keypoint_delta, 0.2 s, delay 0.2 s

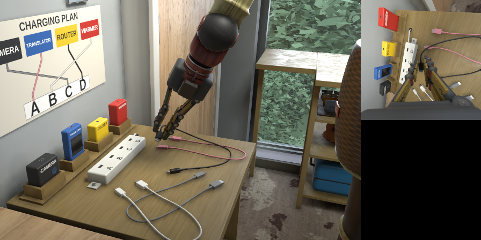R -40 369 825, -43 88 21, 90 44 -2, 15. Base. Camera 457, 0 39 92, 100 -1 0

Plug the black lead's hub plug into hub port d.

R497503511473476496440463516 B500500500
